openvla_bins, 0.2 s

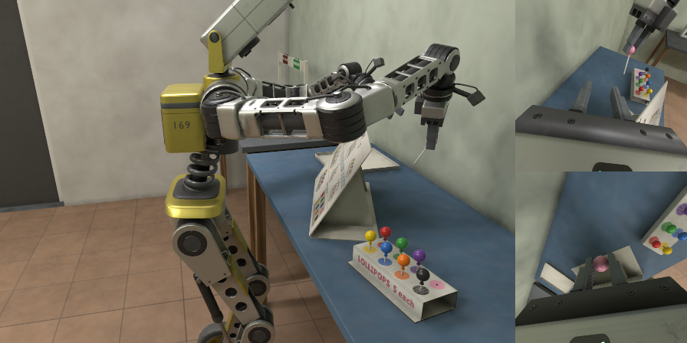R 428 -75 1040, 14 81 58, -44 57 -69, 25. L 395 -171 1225, 50 68 -53, -85 27 -45, 34. Base. Camera 610, -2 -93 -36

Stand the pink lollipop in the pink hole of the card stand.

121 158 99 106 119 104 49 122 120 138 128 128 128 79 128 128 128
